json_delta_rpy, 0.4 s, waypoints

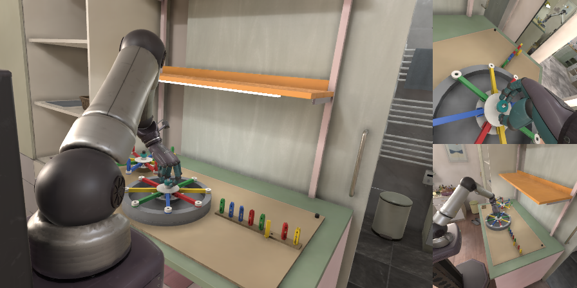R 551 221 93, 7 5 -100, 1 -100 -5, 28, tips 8 25 124, 26 66 125, 5 69 125, -9 41 57, -22 41 51. Base. Camera -179 -339 483, 86 45 -26, 48 -87 8

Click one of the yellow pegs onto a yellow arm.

{"arm": {"position": {"x": 1.3, "y": -0.5, "z": 0.2}, "rotation": {"roll": 0.2, "pitch": -0.2, "yaw": -0.1}, "grip": 0.47, "thumb": {"thumb_x": 6.2, "thumb_y": -8.0, "thumb_z": 0.2}, "index": {"index_x": -1.7, "index_y": 11.1, "index_z": 0.2}, "middle": {"middle_x": 1.0, "middle_y": 9.0, "middle_z": 0.0}, "ring": {"ring_x": -0.8, "ring_y": -1.0, "ring_z": 7.8}, "little": {"little_x": 0.4, "little_y": -1.5, "little_z": 6.2}}, "base": {"forward": 0.0, "left": 0.6, "turn_left": 0.0}}
